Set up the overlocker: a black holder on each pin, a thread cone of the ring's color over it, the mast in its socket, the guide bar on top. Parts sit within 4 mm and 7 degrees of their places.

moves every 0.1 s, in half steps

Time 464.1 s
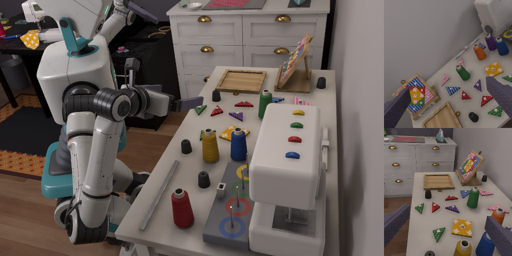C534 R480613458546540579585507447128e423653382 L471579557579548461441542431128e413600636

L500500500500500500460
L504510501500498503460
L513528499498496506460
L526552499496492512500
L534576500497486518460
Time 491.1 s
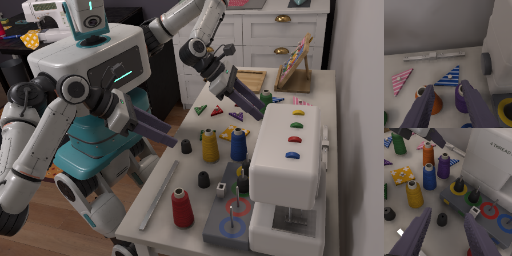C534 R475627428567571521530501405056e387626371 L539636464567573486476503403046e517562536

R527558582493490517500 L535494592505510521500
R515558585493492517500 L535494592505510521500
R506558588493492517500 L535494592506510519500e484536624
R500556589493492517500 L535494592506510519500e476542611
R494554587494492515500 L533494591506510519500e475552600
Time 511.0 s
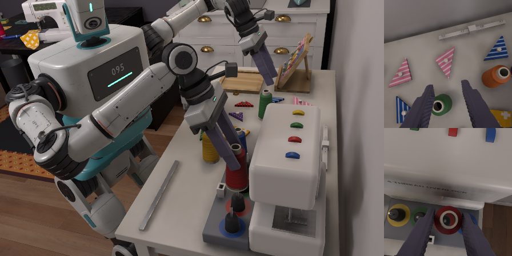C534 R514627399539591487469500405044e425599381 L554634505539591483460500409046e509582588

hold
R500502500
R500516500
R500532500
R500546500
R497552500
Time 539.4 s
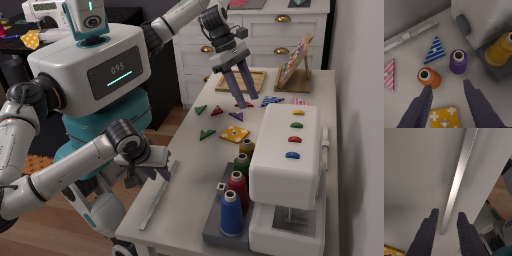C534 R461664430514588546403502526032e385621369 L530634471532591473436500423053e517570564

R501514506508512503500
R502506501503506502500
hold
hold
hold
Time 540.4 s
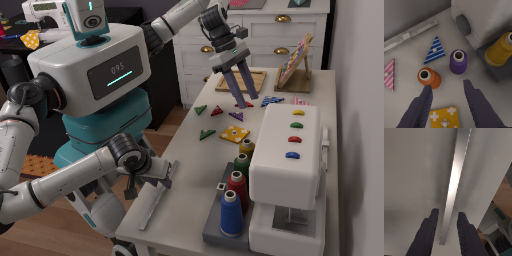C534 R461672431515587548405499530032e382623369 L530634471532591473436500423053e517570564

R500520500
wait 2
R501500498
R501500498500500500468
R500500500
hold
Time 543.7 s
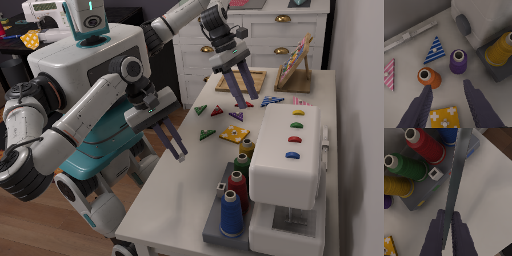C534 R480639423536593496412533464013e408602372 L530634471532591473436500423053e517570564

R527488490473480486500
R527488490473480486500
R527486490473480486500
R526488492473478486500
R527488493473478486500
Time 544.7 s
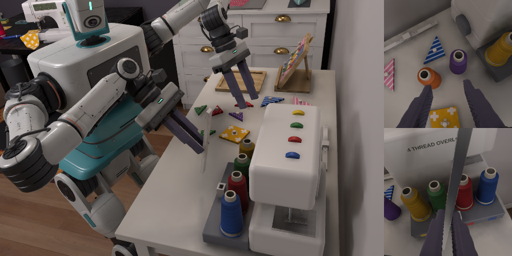C534 R495632418565571474445521419013e412598373 L530634471532591473436500423053e517570564

R526486494473480486500e492490497
R526484494473478486500
R526486494475480487500
R525486496477480488500
R522488496478482489500
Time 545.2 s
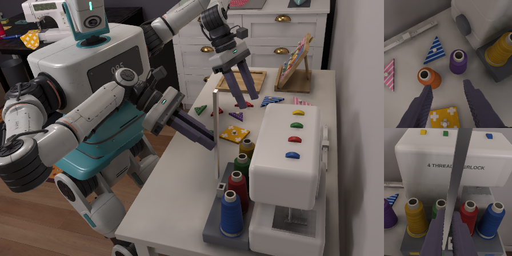C534 R502628417579555472464505407013e409597372 L530634471532591473436500423053e517570564

R515490496484488491500
R508494499490492493500
R504498501
hold
R500500500500500500500
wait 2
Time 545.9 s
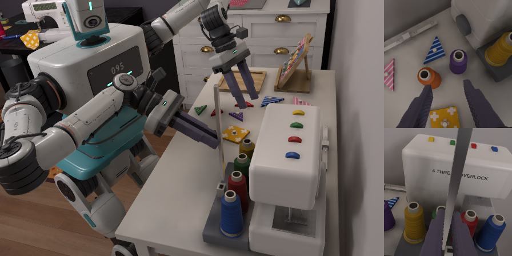C534 R504627417582550473469500405013e408597372 L530634471532591473436500423053e517570564

R499500494
R497500490
R497502490
R497502490
R497502490
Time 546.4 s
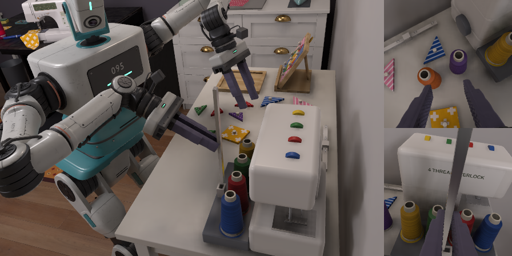C534 R503627414582550473469500405013e405598371 L530634471532591473436500423053e517570564

R497500490
R497500490
R497502490
R496504492
R497506493
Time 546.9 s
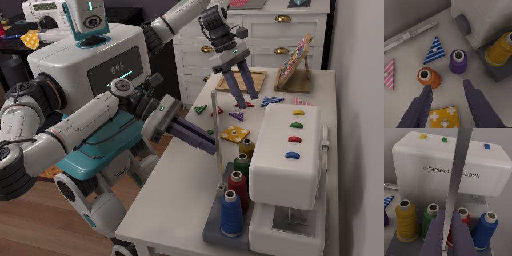C534 R502628412582550473469500405013e402599370 L530634471532591473436500423053e517570564

R499508494
R500510497
R500510500
R500512500
R500510500
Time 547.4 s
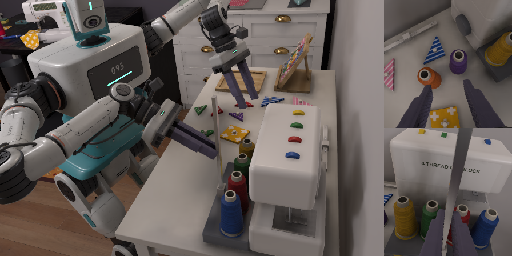C534 R502631411582550473469500405013e402600370 L530634471532591473436500423053e517570564

R500510500
R500510500
R500510500
R500510500
R500510500
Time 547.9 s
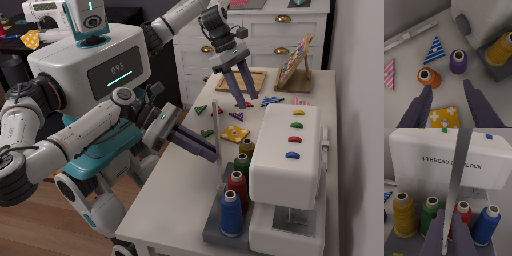C534 R502633411582550473469500405013e402602370 L530634471532591473436500423053e517570564

R500512500
R500512500
R500510500e502496501
R500510500e498500499
R500510500e500504500
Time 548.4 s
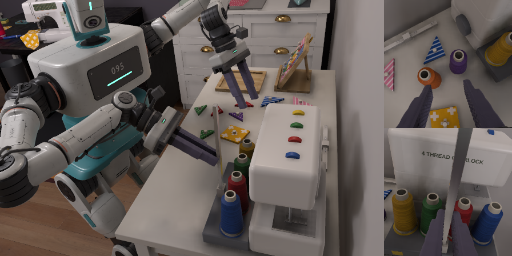C534 R502636411582550473469500405013e402603370 L530633471532591473436500423053e517570564

R500512500
hold
R500500500500500500500
R500502500500500503500
hold
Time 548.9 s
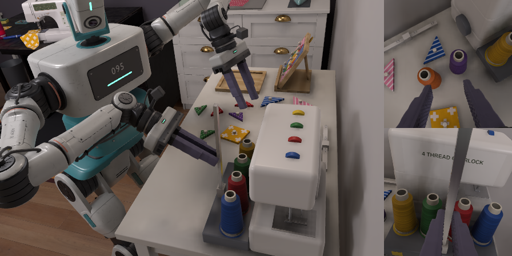C534 R503636411583549473469500405013e402603370 L530634471532591473436500423053e517570564

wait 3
R500502500502500501517
hold
R499502502500500503500
hold
hold
R501498498
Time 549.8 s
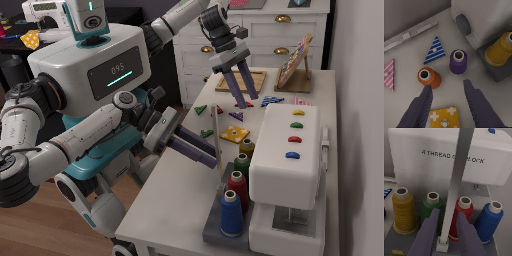C534 R502636411582550473469500405030e402603370 L530634471532591473436500423053e517570564

hold
hold
hold
hold
hold
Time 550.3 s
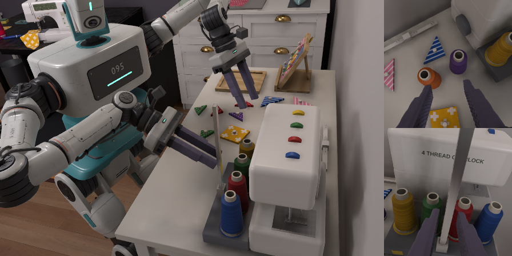C534 R503636411582550473469500405030e402603370 L530634471532591473436500423053e517570564

hold
hold
hold
hold
hold
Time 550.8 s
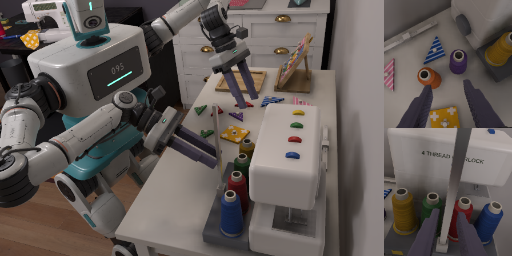C534 R503636411582550473469500405030e402603370 L530634471532591473436500423053e517570564

hold
hold
hold
hold
hold
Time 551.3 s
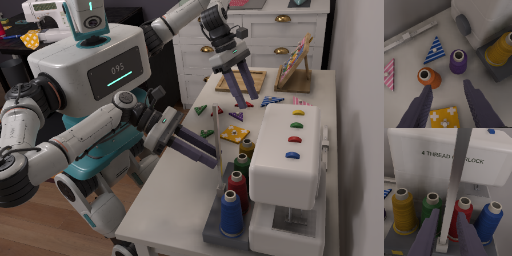C534 R503636411582550473469500405030e402603370 L530634471532591473436500423053e517570564

hold
hold
hold
R485496504 L518508498500498500481
R470490508 L539516494500494500500
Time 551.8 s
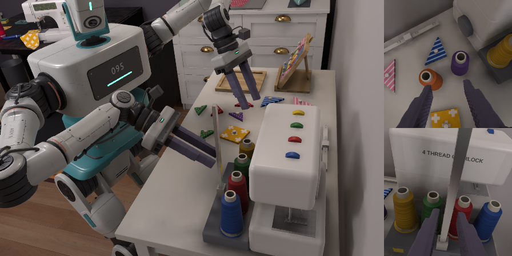C534 R501636412582550473469500405030e401603369 L532634471532591473436500423053e518570564

R461490496501500506500 L564526490498488499500
R453494476503500512500 L584532487498486499500
R445498453506498522500 L597536486500484497500
R436500434508496530500e399468489 L602540485500484497500e514514463
R431500425511496533500e396470497 L602542485500484497500e514514461
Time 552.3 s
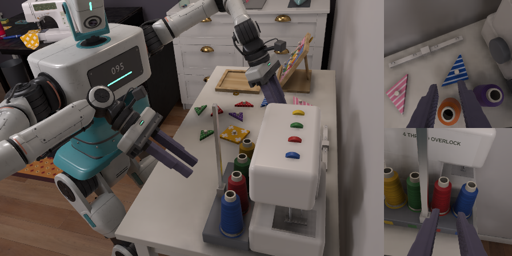C534 R485634401572566477471499404030e384598367 L558645467536591478449500414034e521575557

R429500424511498533500 L602540485498482496500e514520456
R429500424510498534500 L602544485498482496500e515526452
R430500427510496534500 L598546487500482497500e513528448
R433500432511496533500 L591548487500484497500
R440500439508496530500 L578548487498484496500
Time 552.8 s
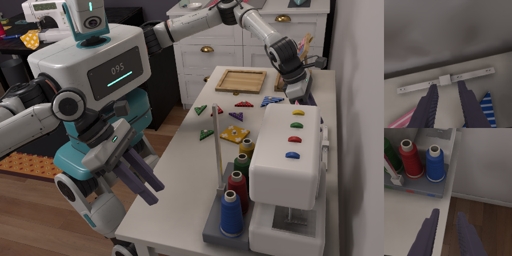C534 R466634380549586487474500404030e364595368 L584658463541590485463501407034e525582542

R456500456505498524500 L553542491497488498500
R473500473502500514500 L528532496498492499500
R487498488501500506500 L511516498
hold
R500500500
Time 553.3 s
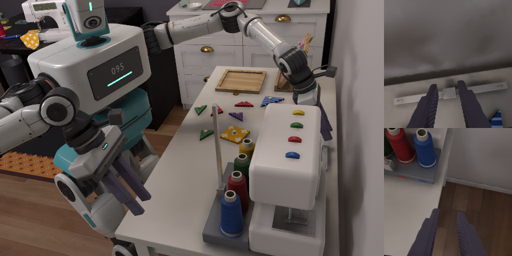C534 R460634375541591490474500403030e362595369 L590663463542590486468500405034e526587537

hold
L500502500
L500512500
L500524500500498500500
L500530500
L500530500
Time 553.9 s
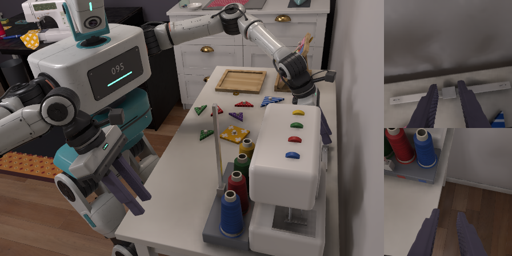C534 R461634375541591489474500403030e362595369 L590668463542590486469500405034e527589536

L500524500
L500518500
L500508500
hold
L500500500
L500500500500500500466
hold
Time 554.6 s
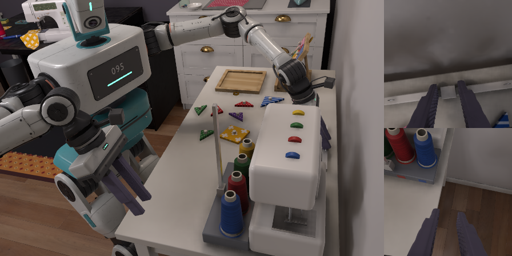C534 R461634375541591489474500403030e362595369 L590672463542590486469500405034e527591536

hold
hold
hold
hold
L500490500
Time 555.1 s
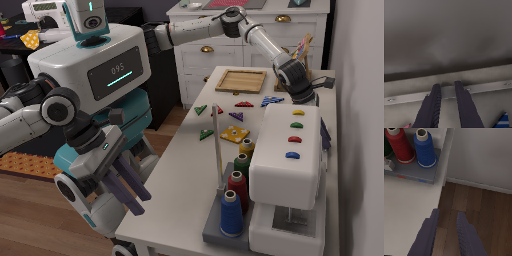C534 R461634375541591489474500403030e362595369 L590672463542590486469500405024e527591536

L500472500
L500448500
L500426500
L495414504e492458511
L487408508e489452515
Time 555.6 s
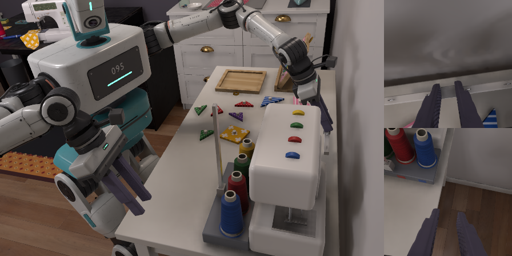C534 R461634375541591489474500403030e362595369 L589656463542589486469500405024e526584538

L476404512
L467402515
L461402516
L457402511
L454402506
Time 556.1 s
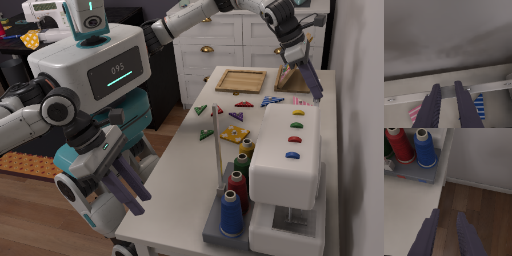C534 R461634375541591489474500403030e362595369 L579626467543589486469500405024e522572545

L450404498
L445408490e476454495
L441414479e475452484
L436422466
L432434454500500500500
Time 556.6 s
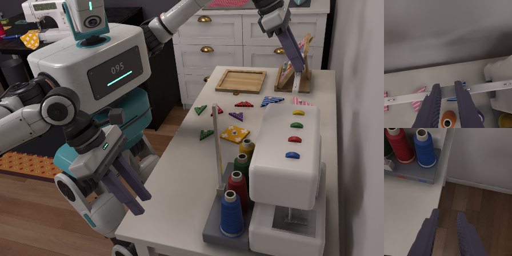C534 R461634375541591489474500403030e362594369 L564604462542589486469500405024e515559542

L431446442
L428456433
L424466430
L423472429
L419476431
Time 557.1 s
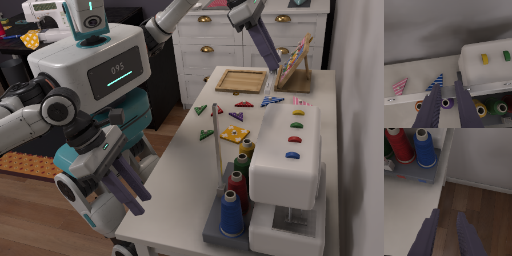C534 R461634375541591489474500403030e362594369 L541591443543589486469500405024e507552526

L416480432
L415484436e453482439
L412490437e449484441
L411494438
L411498438
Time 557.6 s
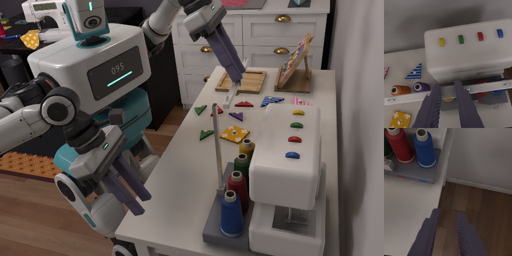C534 R461634375541591489474500403030e362595369 L517588425543589487469500405024e494547508

L413500442
L417502445
L434506455
L458510470
L480508483
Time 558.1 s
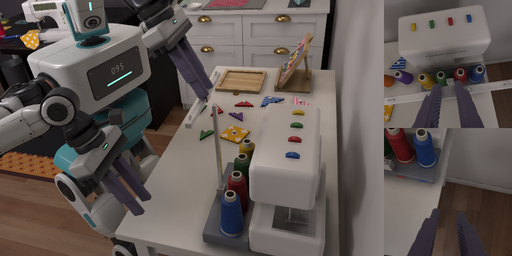C534 R461634375541591489474500403030e362595369 L499590413543589486469500405024e481549495

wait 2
L500500500
hold
L503500500
L506502499
L510502497
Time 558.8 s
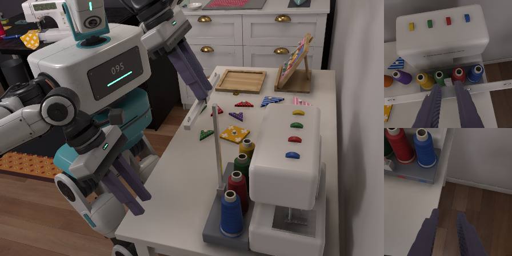C534 R461634375541591489474500403030e362595369 L499590413543589486469500405024e481549494

L511502495
L510502497
L510502497
L510502497
L508502496
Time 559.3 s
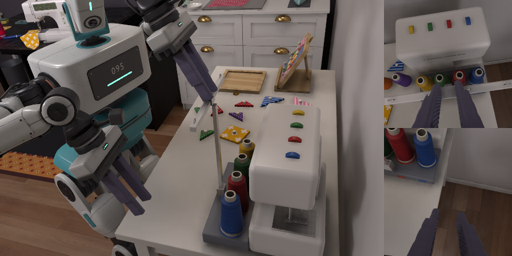C534 R461634375541591489474500403030e362595369 L502591412542589486469500405024e482550493

L510502497
L510502497
L510502497
L507504497
L504508498
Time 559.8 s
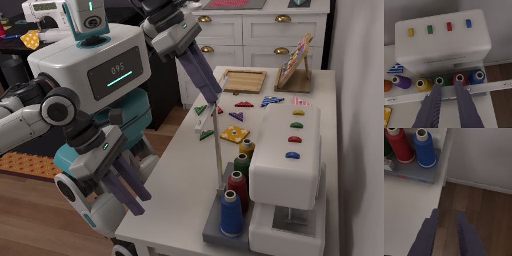C534 R461634375541591489474500403030e362595369 L504591411542589486469500405024e482551492

L502510501
L500510500
L500508500
L500508500
L500510500
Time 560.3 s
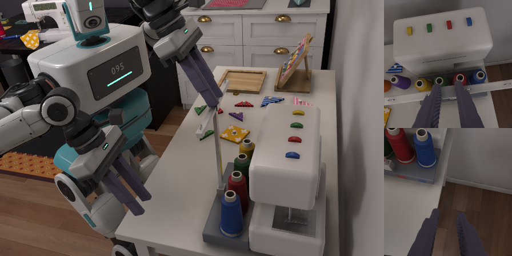C534 R461634375541591489474500403030e362595369 L504594411543589486469500405024e483552493

L500510500
L500508500
L500506500
L500504500
hold
L500504500
hold
L500500500
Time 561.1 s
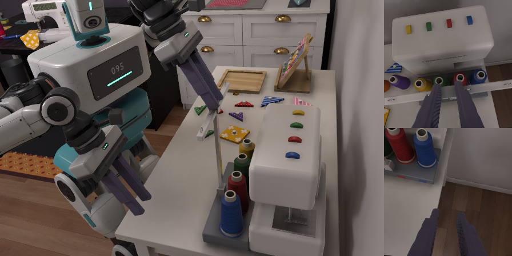C534 R461634375541591489474500403030e362595369 L505596411543589486469500405024e484552493

hold
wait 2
L500500500500500500510
L500500500500500500509
hold
hold
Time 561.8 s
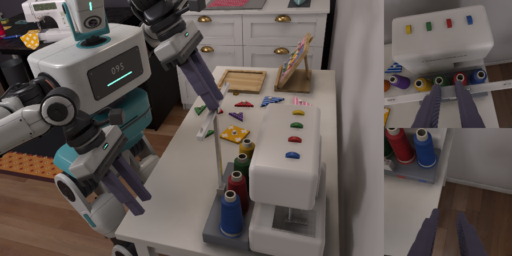C534 R461634375541591489474500403030e362595369 L505596411543589486469500405033e484552493

hold
hold
hold
L500488500
L499476502
L493470510
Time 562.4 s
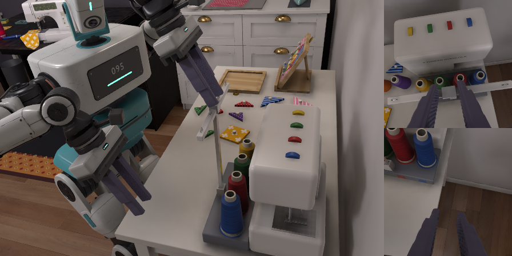C534 R461634375541591489474500403030e362595369 L504592411542589486469500405033e483552493

L486468522500500500537
L474474546
L461480563
L456484572
L453486575
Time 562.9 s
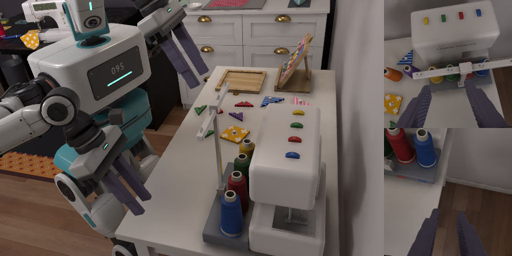C534 R461634375541591489474500403030e362595369 L495586426543589486469500405068e486544505

L457488570
L464488560
L473492544502500501500
L483496527
L493498513
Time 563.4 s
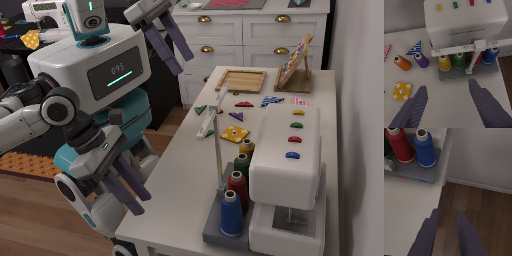C534 R461634375541591489474500403030e362595369 L488584439543589486469500405070e487539516

hold
hold
hold
hold
hold
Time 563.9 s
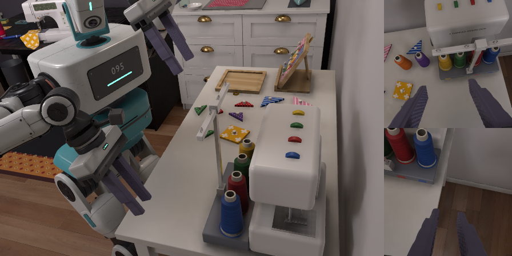C534 R461634375541591489474500403030e362595369 L488583439543589486469500405070e487539516

hold
hold
hold
hold
hold
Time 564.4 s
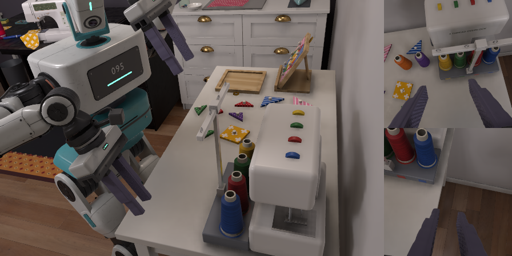C534 R461634375541591489474500403030e362595369 L488584439543589486469500405070e487539516

done
